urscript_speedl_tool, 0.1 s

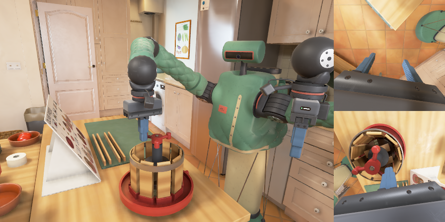R -69 264 606, 0 100 0, -85 0 -52, 0. L 321 215 460, 0 100 0, 52 0 85, 76. Base. Camera 476, 1 28 96, 100 -2 0

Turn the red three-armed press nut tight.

speedl(in_tool([-0.036, -0.198, -0.004, 0.00, 0.00, 0.00]), a=5) # right
rq_move(255) # right
speedl(in_tool([0.003, 0.006, -0.004, 0.00, 0.00, 0.00]), a=5) # left
rq_move(78) # left
set_base([0.000, 0.000, 0.00])
